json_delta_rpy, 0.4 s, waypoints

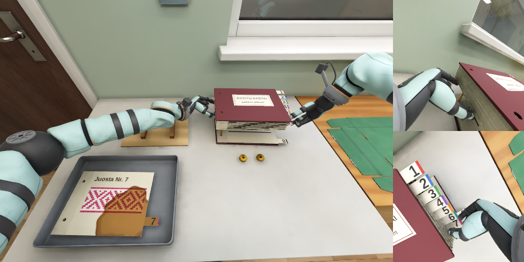R 586 -324 96, -15 88 -45, 7 -44 -89, 6, tips 13 26 105, 13 52 105, 5 37 63. L 674 -84 75, -5 -92 -38, -100 5 0, 44, tips 11 -1 105, 12 -78 106, 5 -37 59. Base. Head -2 31. Camera 249 -4 454, 64 -2 -77, -3 -100 1

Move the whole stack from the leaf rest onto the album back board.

{"right": {"position": {"x": 0.3, "y": -4.1, "z": -2.0}, "rotation": {"roll": -0.1, "pitch": -0.1, "yaw": 0.2}, "grip": 0.05, "thumb": {"thumb_x": 0.1, "thumb_y": 0.7, "thumb_z": -0.8}, "index": {"index_x": 0.0, "index_y": -3.0, "index_z": 0.0}, "middle": {"middle_x": 0.2, "middle_y": 0.2, "middle_z": -0.9}}, "left": {"position": {"x": -0.9, "y": -3.7, "z": -0.7}, "rotation": {"roll": -0.3, "pitch": -0.2, "yaw": 0.0}, "grip": 0.47, "thumb": {"thumb_x": 1.6, "thumb_y": -3.8, "thumb_z": -0.1}, "index": {"index_x": 1.1, "index_y": 3.0, "index_z": -0.1}, "middle": {"middle_x": 0.0, "middle_y": 0.0, "middle_z": -2.0}}, "base": {"forward": 0.9, "left": -0.6, "turn_left": 0.0}}
